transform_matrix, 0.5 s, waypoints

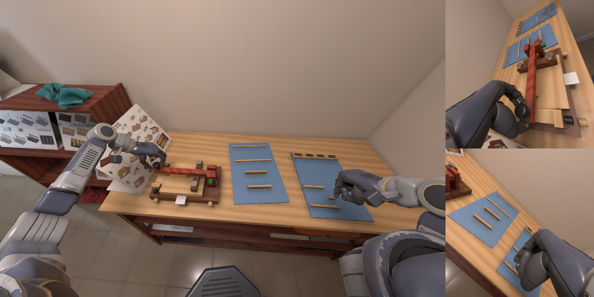R 304 -390 261, -1 0 -100, 100 1 -1, 0, tips 21 44 80, 17 48 124, 6 44 75, -10 40 66, -22 38 59. L 565 264 157, -1 1 -100, -36 93 1, 36, tips 16 -22 124, 24 -73 125, 6 -73 125, -10 -40 60, -21 -39 55. Base. Camera 114 -7 700, 70 -6 -72, -9 -100 0
right matrix: -0.006 1.000 -0.006 0.304 1.000 0.006 -0.001 -0.390 -0.001 -0.006 -1.000 0.261; gripper: 0.000; thumb: 0.021 0.044 0.080; index: 0.017 0.048 0.124; middle: 0.006 0.044 0.075; ring: -0.010 0.040 0.066; little: -0.022 0.038 0.059
left matrix: -0.933 -0.359 -0.012 0.565 -0.359 0.933 0.010 0.264 0.008 0.013 -1.000 0.157; gripper: 0.036; thumb: 0.016 -0.022 0.124; index: 0.024 -0.073 0.125; middle: 0.006 -0.073 0.125; ring: -0.010 -0.040 0.060; little: -0.021 -0.039 0.055
base: 0.000 0.000 0.000

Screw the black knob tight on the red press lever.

right matrix: -0.005 1.000 -0.006 0.304 1.000 0.005 -0.002 -0.390 -0.002 -0.006 -1.000 0.262; index: 0.017 0.047 0.125; middle: 0.006 0.044 0.074; ring: -0.010 0.040 0.067
left matrix: -0.184 -0.983 -0.011 0.564 -0.983 0.184 0.005 0.263 -0.003 0.011 -1.000 0.158; gripper: 0.037; thumb: 0.015 -0.021 0.124; index: 0.024 -0.072 0.125; ring: -0.010 -0.040 0.064; little: -0.021 -0.039 0.059
